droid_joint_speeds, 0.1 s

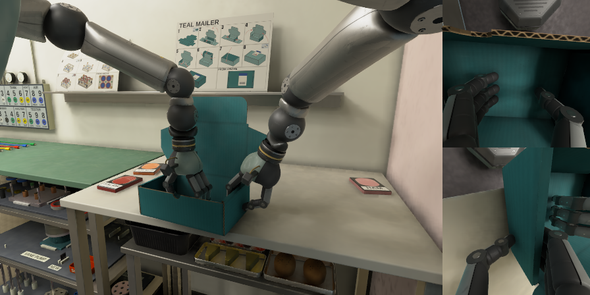R joints 72 62 -95 96 -51 7 37, 521 -271 37, 10 43 -90, 6 90 44, 6, tips 0 -10 142, 23 14 145, 0 14 145, -23 13 146. L joints 88 -14 -120 65 -61 11 76, 506 -117 21, 0 -1 -100, 10 99 -1, 60, tips 0 41 145, 23 -39 147, 0 -37 146, -23 -39 146. Torso joints 828. Base. Camera -68 -441 315, 91 35 -21, 36 -93 0

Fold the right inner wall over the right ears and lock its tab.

[0.00, 0.01, 0.00, 0.00, 0.01, 0.00, -0.01, 1.00, 0.000, 0.020, -0.014, 0.000, 0.000, 0.000, 0.000, -0.012, -0.004, 0.000, -0.013, -0.002, 0.00, -0.01, 0.00, -0.01, 0.00, 0.00, 0.00, 0.51, 0.000, 0.000, 0.000, 0.000, 0.000, 0.000, 0.000, 0.000, 0.000, 0.000, 0.000, 0.000, 0.000, 0.000, 0.000, 0.00]
